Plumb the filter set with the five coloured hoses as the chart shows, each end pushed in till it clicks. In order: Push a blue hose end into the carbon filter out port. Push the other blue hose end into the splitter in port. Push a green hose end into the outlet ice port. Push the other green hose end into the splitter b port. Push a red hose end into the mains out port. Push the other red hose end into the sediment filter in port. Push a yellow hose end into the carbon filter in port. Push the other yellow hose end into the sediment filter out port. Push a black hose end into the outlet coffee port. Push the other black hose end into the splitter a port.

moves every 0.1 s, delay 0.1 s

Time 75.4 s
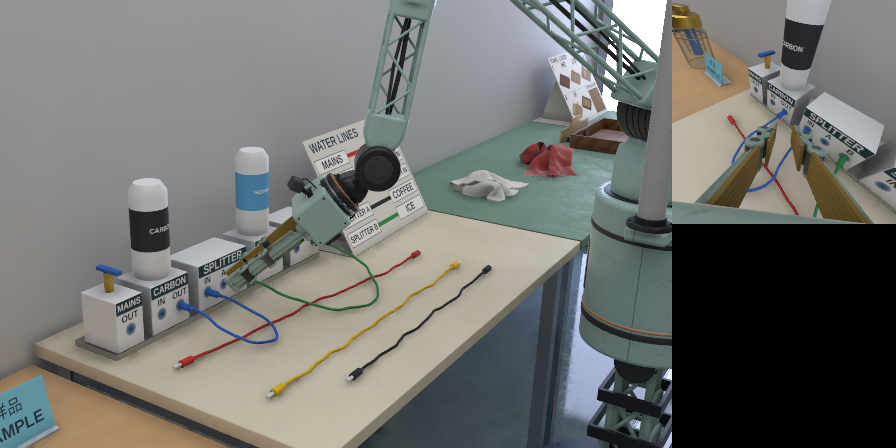C518 R454657642424564493489498599029e550489659

R488500473498479500500
R487500473498480499500
R487500473498480499500
R487502473498479500500
R487504473498479500500
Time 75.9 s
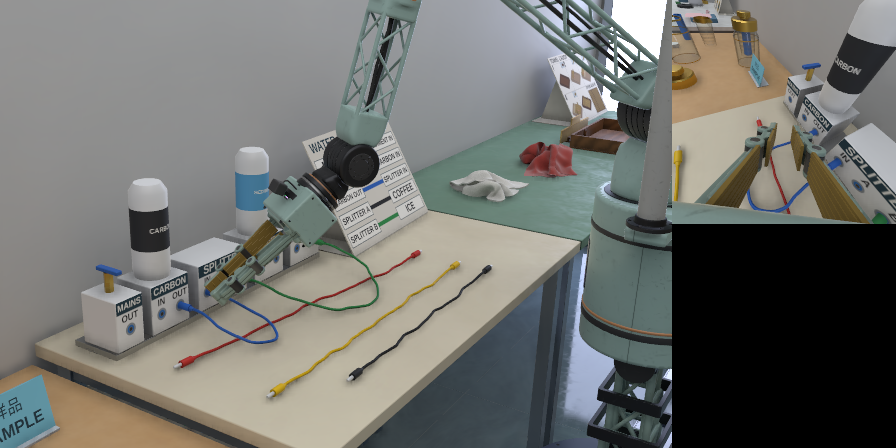C518 R447657626432565465453499588029e545493667

R487508474498480500500
R488512475498480500500
R489515478498482500500
R490515482499484500500
R493512487499487500500
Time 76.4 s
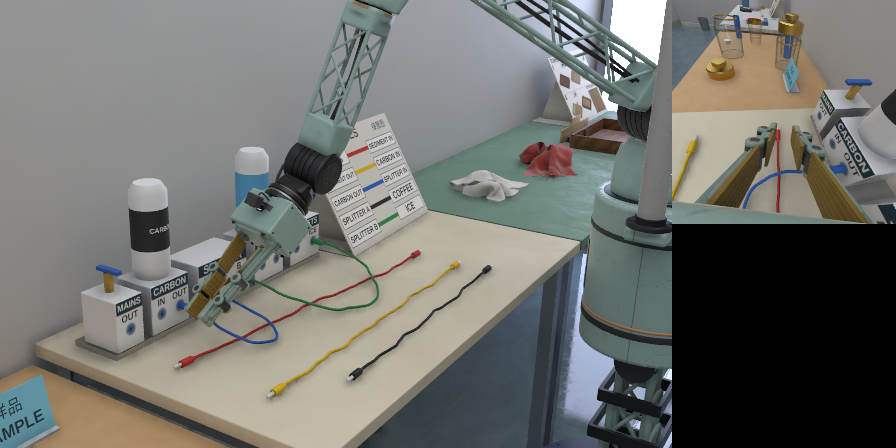C518 R442663614445565447430499571029e538500671

R495509492499490500500
R497505495498494500500
hold
R499501499
R500501500
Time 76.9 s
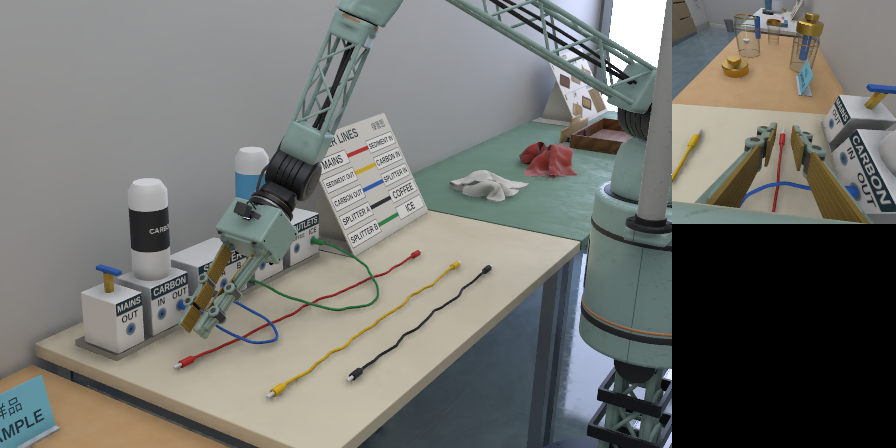C518 R440666610452564440422500562029e534507673

hold
hold
R499504499
R498510498
R496518496
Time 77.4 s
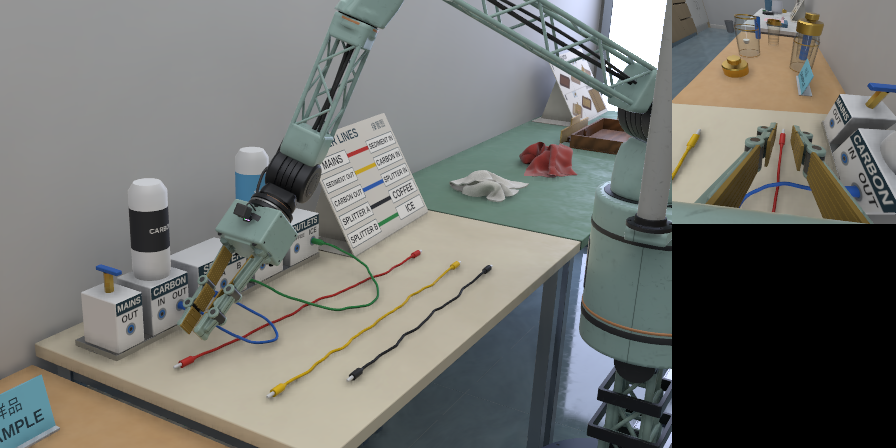C518 R439668610453564440422500562029e533509673

R495522495
R496522496
R498518497
R499509499
R500505499
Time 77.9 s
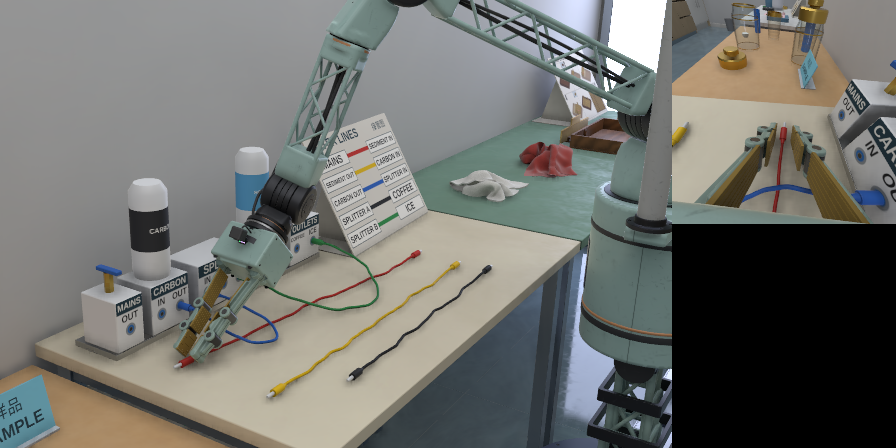C518 R438678608453564440422500562029e529518671

R500501500
hold
hold
R500500500501500500471
hold
hold
